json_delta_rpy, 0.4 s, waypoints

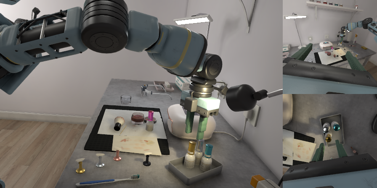R 496 -636 128, -1 -1 -100, -25 -97 1, 37. L 455 114 364, 36 -93 -7, -92 -34 -19, 110. Camera -94 -929 433, 72 63 -29, 68 -73 7

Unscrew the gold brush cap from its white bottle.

{"right": {"position": {"x": 3.7, "y": 2.3, "z": -42.5}, "grip": 0.31}, "left": {"position": {"x": 0.2, "y": -0.2, "z": 0.0}}}
